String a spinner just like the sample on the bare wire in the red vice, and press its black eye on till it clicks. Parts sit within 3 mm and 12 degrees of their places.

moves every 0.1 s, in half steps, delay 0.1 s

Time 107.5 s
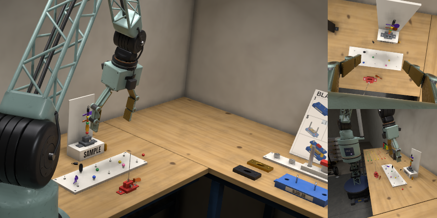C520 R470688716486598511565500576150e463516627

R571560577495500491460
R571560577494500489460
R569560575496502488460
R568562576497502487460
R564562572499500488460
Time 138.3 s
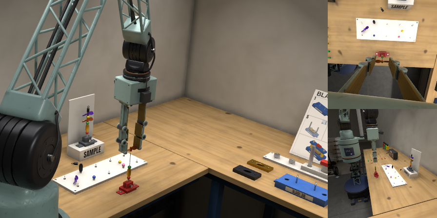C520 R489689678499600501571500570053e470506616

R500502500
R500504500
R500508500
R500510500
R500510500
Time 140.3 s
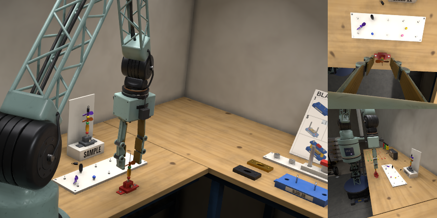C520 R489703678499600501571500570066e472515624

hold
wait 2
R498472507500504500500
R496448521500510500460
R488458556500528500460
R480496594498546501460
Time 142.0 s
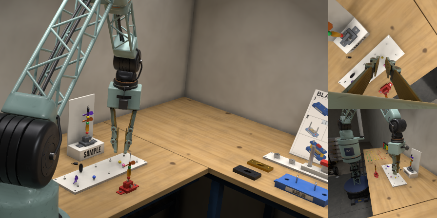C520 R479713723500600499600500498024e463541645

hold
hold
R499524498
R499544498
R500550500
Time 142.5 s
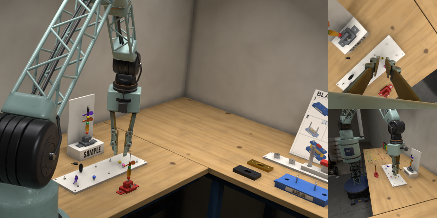C520 R479716723500600501600500499024e463542645

R500538500500500500500
R500526497
R500518500
R500506500
R500502500
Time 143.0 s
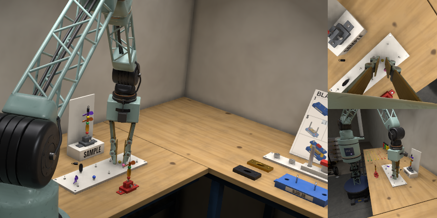C520 R479724723500600501600500499024e464549649

R500502500
hold
R500502500500500500490
R500502500500500500490
R500502500500500500490
R500500500500500500486
hold
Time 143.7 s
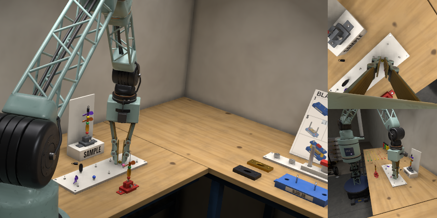C520 R479725723500600501600500499014e464549649

hold
hold
hold
R504470482
R510438461
R515410438
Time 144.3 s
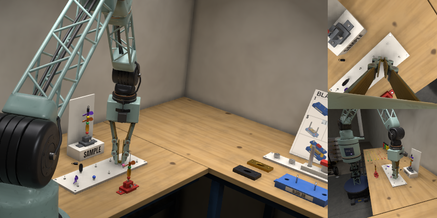C520 R479723722500600501600500499011e464547648

R516408424
R517410415
R521410410
R522416409
R521422404
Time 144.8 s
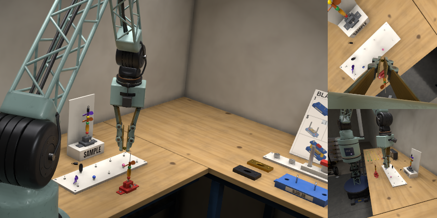C520 R484699702501600504600500499011e466520630

R523440400
R521462404
R515498432
R507524464
R504528489
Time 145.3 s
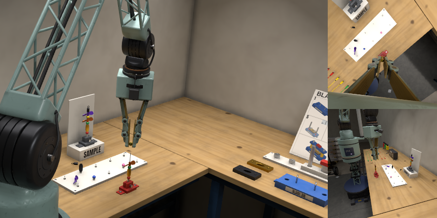C520 R489686678500600503600500498011e469503614

hold
hold
hold
hold
R499504498
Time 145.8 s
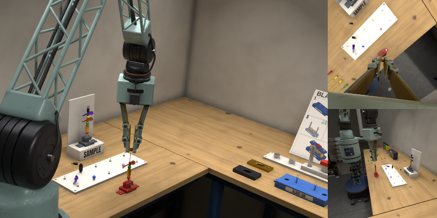C520 R489690677500600501600500499011e470506616

R497508500
R498512501
R500510500
R500510500
R500508500
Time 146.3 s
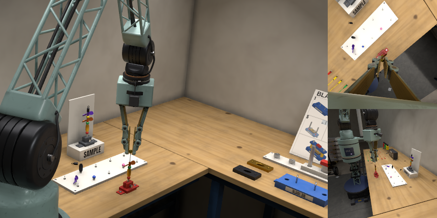C520 R489691677500600501600500499011e470507617

R500506500
hold
hold
hold
R500518500
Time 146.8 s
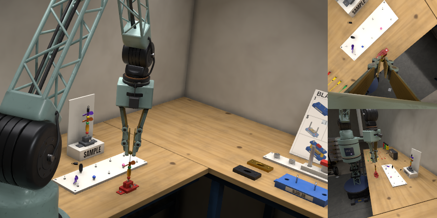C520 R489693677500600501600500499011e470508617

R500536500
R500538500
R500524500
R500512500
R500510500502500499513
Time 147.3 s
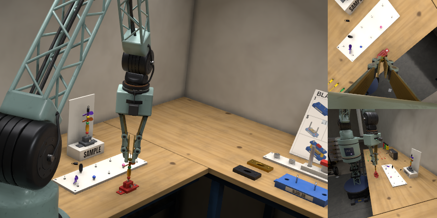C520 R489699677500600501600500499010e472512621

hold
R499500498500500500500
hold
hold
hold
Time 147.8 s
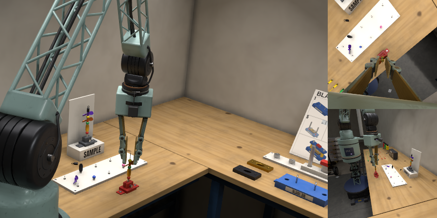C520 R489700677500600501600500499024e472512622

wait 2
R497462500
R488424501
R453412502
R415440506498502501500
R391490510
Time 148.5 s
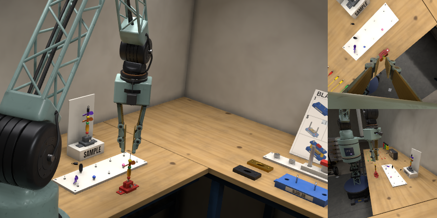C520 R487690677500600502600500498024e467504615

R382532509498504501500
R385568509
R392580509
R405586506501502502500
R418588506
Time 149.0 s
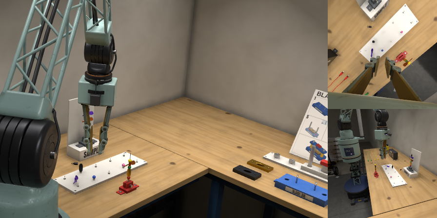C520 R456696679501600500600499496024e449508623

R444576503
R470556501
R487530500
hold
hold
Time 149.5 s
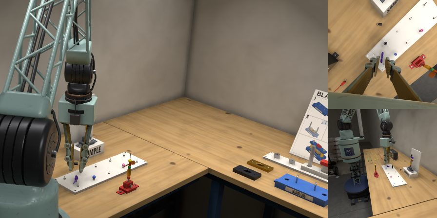C520 R443713680501600501600499495024e440520633

hold
R500524500498502501500
R500544500
R498550501500502500500
R500538500
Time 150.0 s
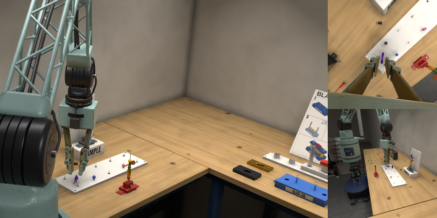C520 R443716680500600500600500494024e441523636

R500524500
R500516500
R499508498
hold
R500502500
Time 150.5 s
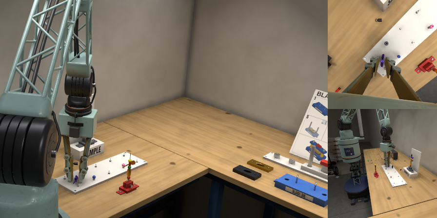C520 R443724680500600501600500494024e441528640

hold
R500500500500500500476
hold
hold
hold
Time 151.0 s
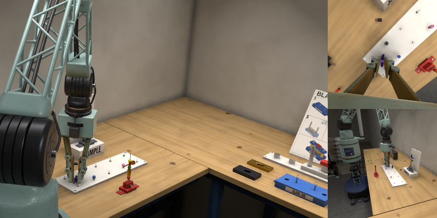C520 R443724680500600501600500494011e441528640

hold
hold
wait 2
R520470500500508500500
R542438498500516500500
R562412495501524502500
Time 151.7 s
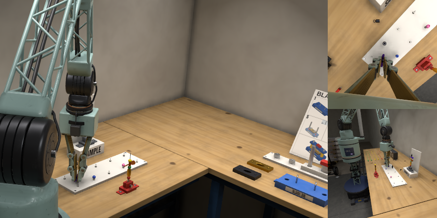C520 R446721680501600501599499490008e442527639

R575410495500530500500
R585410494497534500500
R590412495497536500500
R595416494497536500500
R597422494497538500500
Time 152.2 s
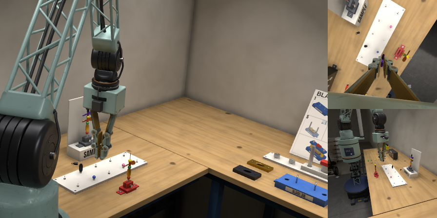C520 R466697679500600502592501462008e455510623

R600438495498540497500
R597462495498538497500
R570498496498528497500
R537524499499514498500
R511528501499506496500
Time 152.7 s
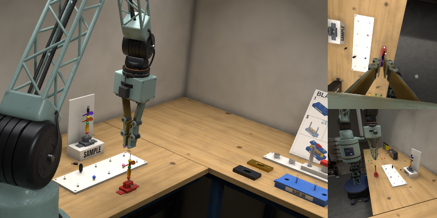C520 R489687677499600501577501436008e469503614

hold
hold
hold
hold
R499504498
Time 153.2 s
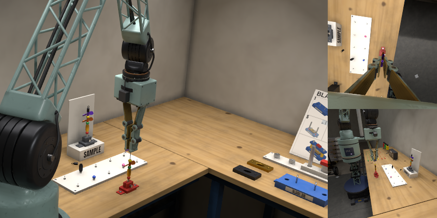C520 R489689677501600501576500435008e469505616

R500508497
R500512500
R500510500
R500510500
R500510500
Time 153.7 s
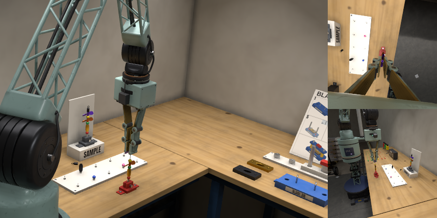C520 R489691677501600500576500435008e470507617

hold
R500502500
hold
hold
R500516500
R500530500
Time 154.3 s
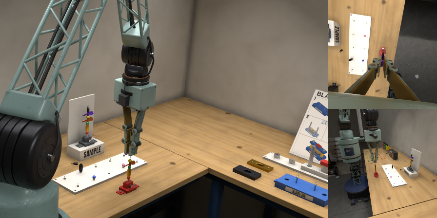C520 R489693677501600501576500435008e470507617

R500528500
R500512500500500500516
hold
hold
hold
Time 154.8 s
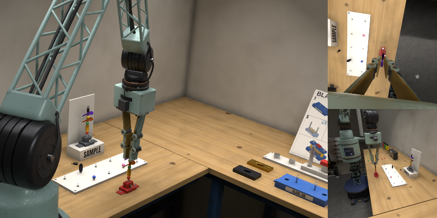C520 R489697677501600500576500435021e471511620

hold
hold
R498460501
R489424506500502500497
R455428530500512500500
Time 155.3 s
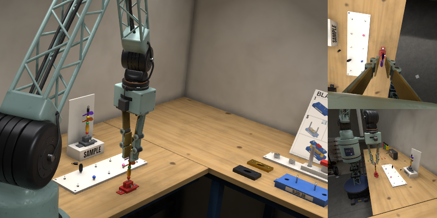C520 R489695677501600500576500435024e470509619

R419468559500522500500
R399512575497526500500
R395536573498526501500
R397556573501526502500
R397566573503526500500
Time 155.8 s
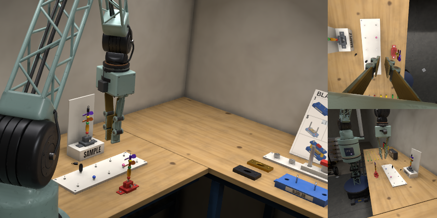C520 R470688691501600500563499422021e456509622

R400568571504526502500
R403572571504524502500
R410574566504524502500
R415572560504522502500
R436562545505516503500
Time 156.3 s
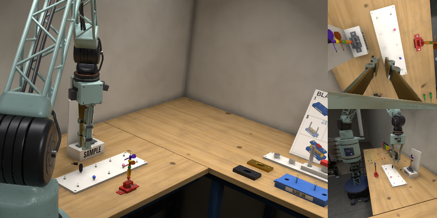C520 R444706709502600498543497410021e440528639

R458546531505510503500
R480524513
R492510506
hold
R500500500
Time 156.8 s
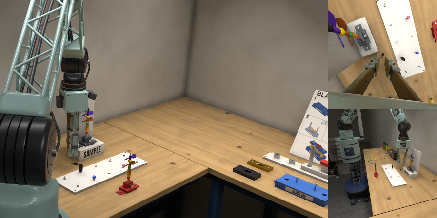C520 R434716716502600499535499407021e433537646

R499504498
R502522499500502500500
R502542499500504500500
R500548500500504500500
R500538500
